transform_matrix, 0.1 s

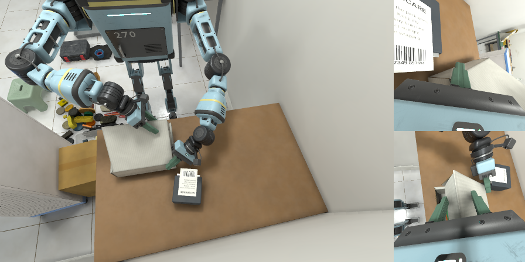R 546 46 197, 23 58 -78, 95 5 32, 54. L 697 82 92, 37 -77 -52, -40 -64 65, 0. Base. Camera 918 138 901, -42 10 -90, 15 99 4
right matrix: -0.227 0.945 0.235 0.546 0.816 0.052 0.576 0.046 0.532 0.322 -0.783 0.197; gripper: 0.054
left matrix: 0.838 -0.400 0.372 0.697 0.034 -0.642 -0.766 0.082 0.545 0.654 -0.524 0.092; gripper: 0.000
base: 0.000 0.000 0.000

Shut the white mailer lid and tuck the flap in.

right matrix: -0.272 0.914 0.302 0.541 0.814 0.051 0.579 0.045 0.514 0.403 -0.757 0.182; gripper: 0.044
left matrix: 0.841 -0.397 0.367 0.694 0.031 -0.642 -0.766 0.082 0.539 0.656 -0.528 0.086
